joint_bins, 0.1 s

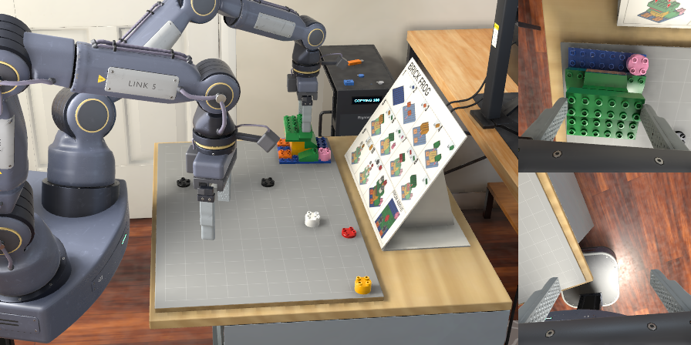R joints -21 15 -3 96 -19 76 24, 422 -160 287, 0 0 -100, 0 -100 0, 110. L joints 37 44 -5 56 -12 67 -25, 476 595 106, 0 0 -100, 22 -98 0, 89. Torso joints 467. Base. Camera 689 -1326 1031, -15 86 -49, 99 17 1

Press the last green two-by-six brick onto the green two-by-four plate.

128 128 128 128 128 128 128 255 128 128 128 128 128 128 128 183 128 128 128 128
